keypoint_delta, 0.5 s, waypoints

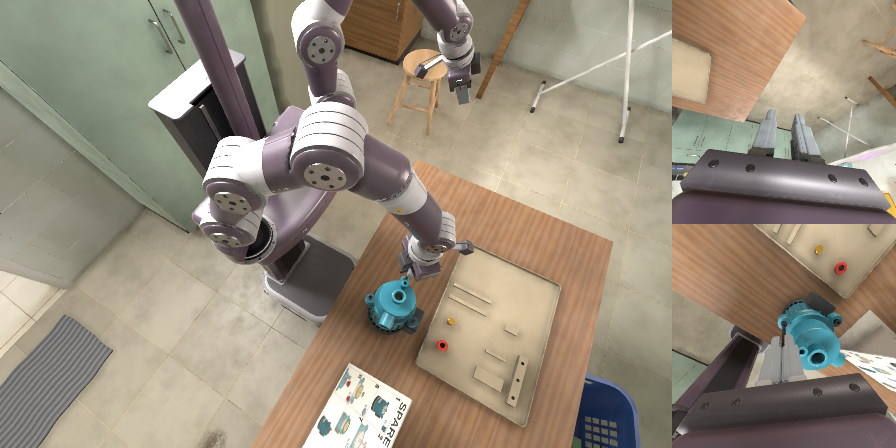R 166 725 233, 0 100 0, 24 0 -97, 5. L 327 583 676, 43 90 9, 14 -16 98, 24. Base. Camera 1004, -3 89 45, 100 3 0

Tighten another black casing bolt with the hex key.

R499495502487501478514501520 L500500500 B500500500
